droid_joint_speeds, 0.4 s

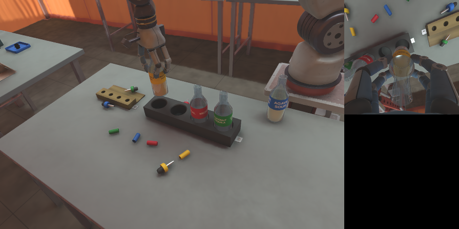R joints 55 24 102 0 55 56, 605 -435 187, 0 0 -100, -34 -94 0, 35, tips 19 -25 146, 18 26 146, -18 25 145, -18 -25 145. Torso joints 372. Base. Camera 1123 28 582, -58 -48 -66, -54 83 -13

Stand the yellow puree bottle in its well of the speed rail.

[-0.02, 0.13, -0.05, 0.00, -0.08, 0.02, 0.84, 0.000, 0.000, 0.000, 0.000, 0.000, 0.000, 0.000, 0.000, 0.000, 0.000, 0.000, 0.000, 0.000, 0.000, 0.000, 0.000]
